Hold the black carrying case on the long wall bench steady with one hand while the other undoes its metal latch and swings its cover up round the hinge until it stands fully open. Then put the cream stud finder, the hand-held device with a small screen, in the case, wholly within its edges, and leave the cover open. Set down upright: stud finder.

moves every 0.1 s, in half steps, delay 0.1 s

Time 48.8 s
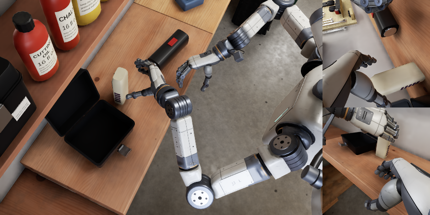C562 R545728387484585450401485507067t515506624i521588625m504588625r488589622l473590609e624697460 L493714382417550525471500404096t515510624i521400626m504397625r488397622l473401605e544724296

L466522511t500494500m500506500r500505500l500505502
L467520509t500495500m500506500r500505500l500505502
L469520508t500495500i500493498m500506500r500505500l499506502
L483512506t500494500i500491497m500505500r500505500l499505501
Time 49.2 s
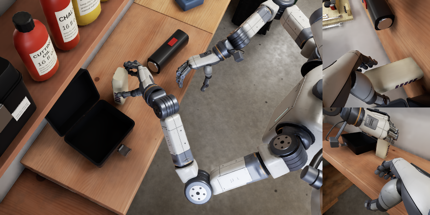C562 R545728387484585450401485507067t515506624i521588625m504588625r488589622l473590609e624697460 L484718384417550524472500404083t515502624i521405627m504405625r488403622l473410609e544725300

Lt500494500i500492498m500505500r500505500l499502500
Lt500495500m500505500r500505500l499499499
L500500500t500495500m500505500r500505500l499497498
Lt500495500m500505500r500505500l499497498
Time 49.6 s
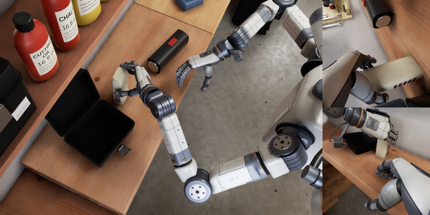C562 R545728387484585450401485507067t515506624i521588625m504588625r488589622l473590609e624697460 L483719385417550524472500404077t515496624i521397625m504411625r488409622l473417611e544725301

Lt500495500m500505500r500505500l500496498
Lt500495500m500505500r500505500l499492498
Lt500495500m500500501r500505500l499492498
Lt500499500m500500501r500496500
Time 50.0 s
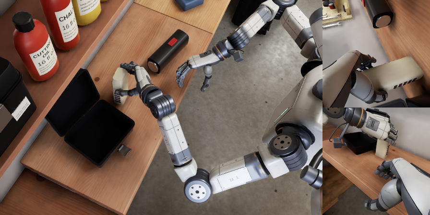C562 R545728388484585450401485507067t515506624i521588625m504588625r488589622l473590609e624697460 L483719385417550524472500404070t515491624i521397625m504416625r488415622l473413610e544725301

Lt500490500i500505502m500503500
Lt501480498i500510503m500506499
Lt501474496i500513503m500508498r499500500l500501500
Lt501478496m500510498r500503500
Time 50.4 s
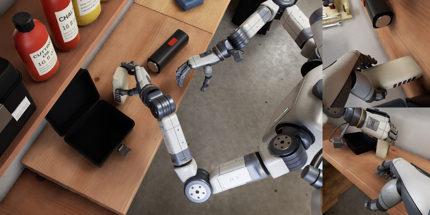C562 R545728387484585450401485507067t515506624i521588625m504588625r488589622l473590609e624697460 L483719385417550524472499404062t515485624i521404627m504413626r488411622l472410609e544725301

Lt501480496i500507501m500517497r500504500l500501500
Li500506500m501519497r501505500l500502501
Lt501480496i500505500
Lt500479496i500503500r500505500
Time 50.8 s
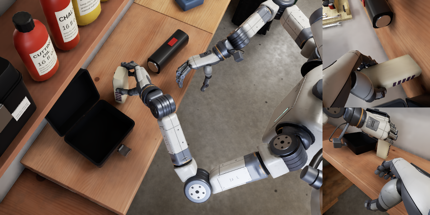C562 R545728388484585450401485507067t515506624i521588625m504588625r488589622l473590609e624697460 L483719385417550524472499404057t516483624i521411628m504412626r488412622l472411609e544725301

L500502500l500499500
hold
hold
L500482500
L498460500
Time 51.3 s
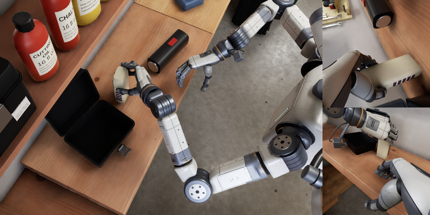C562 R545728388484585450401485507067t515506624i521588625m504588625r488589622l473590609e624697460 L483719385417550524472499404057t517484624i521411628m504413626r487412622l472412610e544725301

L498432500
L499418494t497478495m501516497r501504500
L494422469
L486442440
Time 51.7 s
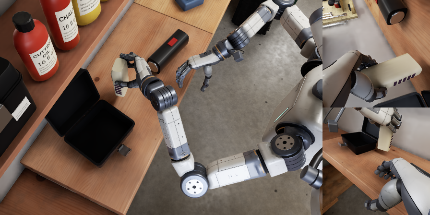C562 R545728388484585449401485507067t515506624i521588625m504588625r488589622l473590609e624697460 L483705384417550524472500404057t518484624i521411628m504413626r488413622l472412610e540719303

R500500500 L480466414t496479495
L478486404
L476496401
L476502403
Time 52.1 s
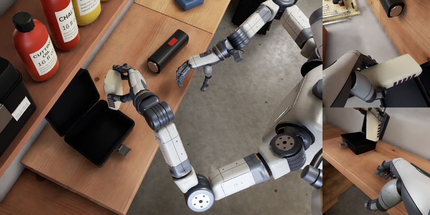C562 R545728388484585449401485507067t515506624i521588625m504588625r488589622l473590609e624697460 L478698365417550524472500404057t517484624i521411628m504413626r488413622l472412610e541714293

L479518417
L485538438
L491556465500498500500t496478495
L498560488
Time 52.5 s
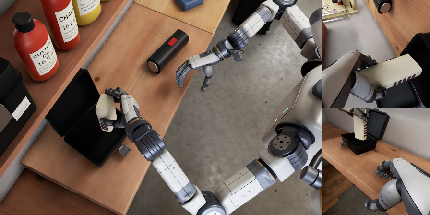C562 R545728388484585449401485507067t515506624i521588625m504588625r488589622l473590609e624697460 L474704348417550524472500404057t516484624i521411628m504413626r488413622l472412610e547715281

L500538500
hold
hold
L502498500
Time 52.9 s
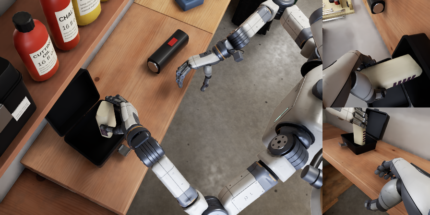C562 R545728388484585450401485507067t515506624i521588625m504588625r488589622l473590609e624697460 L474711348417550524473500404057t516484624i521411628m504413626r488413622l472412610e550718279

L502502500
L500514500
L500524500
L500528500e509518502
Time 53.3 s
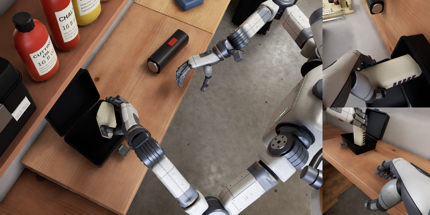C562 R545728388484585450401485507067t515506624i521588625m504588625r488589622l473590609e624697460 L474713348417550524473500404057t516484624i521411628m504413626r488413622l472412610e551719279

L502524500
L502520500
L500512500
L500506500
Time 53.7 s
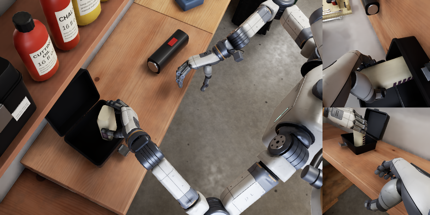C562 R545728388484585450401485507067t515506624i521588625m504588625r488589622l473590609e624697460 L474718348417550524473500404057t515484624i521411628m504413626r488413622l472412610e553722279

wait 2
L500502500t498484497i500501500m500513498r500503500
Lt499494500m500504500r500501500
Lt500501500i500499500m500499500r500499500
Lt500503500i500498500m500497500r500497500l500497499
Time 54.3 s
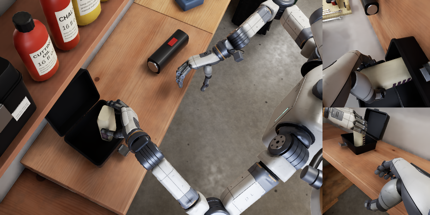C562 R545728388484585450401485507067t515506624i521588625m504588625r488589622l473590609e624697460 L474719348417550524473500404058t514485624i521411628m504413626r488412622l472412610e553722279

Lt500504500i500495500m500495500r500495500l500495498
Lt501525499i500491498m501484499r500484500l500490496
Li500489497m500484499r500487500l499486494
Lt501518498i500491497l499488495
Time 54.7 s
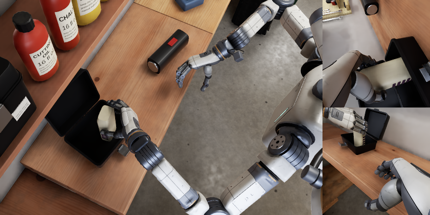C562 R545728388484585450401485507067t515506624i521588625m504588625r488589622l473590609e624697460 L474719348417550524473500404074t514494625i521405627m504405626r488404622l473408608e553722279

Lt500506499i500493498m500497500r500496500
Lr500497500
Ll500499499
hold
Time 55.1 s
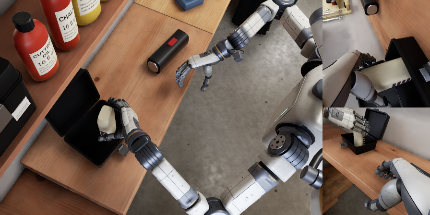C562 R545728388484585450401485507067t515506624i521588625m504588625r488589622l473590609e624697460 L474719348417550524473500404096t515512623i521395624m504394625r488394622l471397603e553722279

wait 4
L502498500
L512494498
L523488493
L533480489
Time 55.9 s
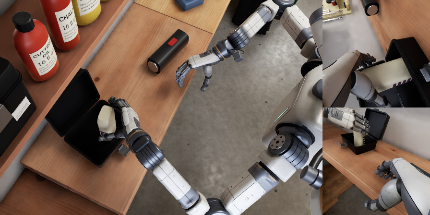C562 R545728388484585450401485507067t515506624i521588625m504588625r488589622l473590609e624697460 L475718348417550524473500404096t515512623i521395624m504394625r488394622l471396602e553722278

L540474488
L546472486
L552468485
L557462480
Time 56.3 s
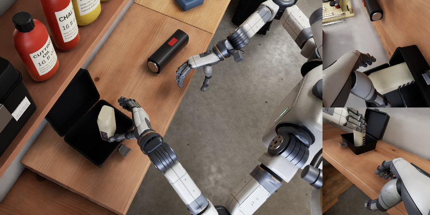C562 R545728388484585449401485507067t515506624i521588625m504588625r488589622l473590609e624697460 L484713345417550524473500404096t515512623i521395624m504394625r488394622l471396602e557719272

L560456475
L562454473
L560456473
L538472484
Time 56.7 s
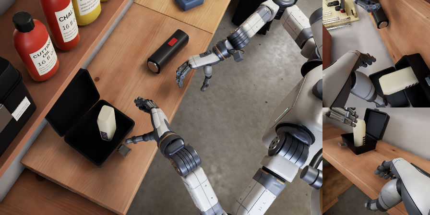C562 R545728388484585449401485507067t515506624i521588625m504588625r488589622l473590609e624697460 L497704340416549524472500404096t515512623i521395624m504394625r488394622l471396602e562718267

hold
hold
hold
hold
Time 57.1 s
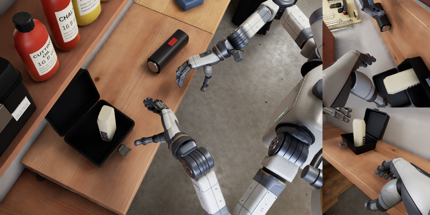C562 R545728388484585450401485507067t515506624i521588625m504588625r488589622l473590609e624697460 L502700338417550524472500404096t515512623i521395624m504394625r488394622l471396602e563719266

hold
hold
hold
hold
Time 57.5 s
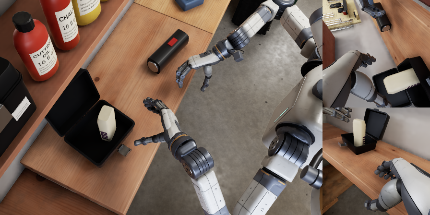C562 R545728388484585450401485507067t515506624i521588625m504588625r488589622l473590609e624697460 L502700338417550524472500404096t515512623i521395624m504394625r488394622l471396602e563719266

hold
hold
hold
hold
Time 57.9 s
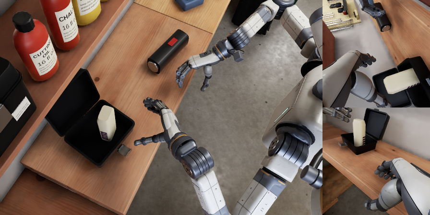C562 R545728388484585450401485507067t515506624i521588625m504588625r488589622l473590609e624697460 L502700338417550524473500404096t515512623i521395624m504394625r488394622l471396602e563719267

done
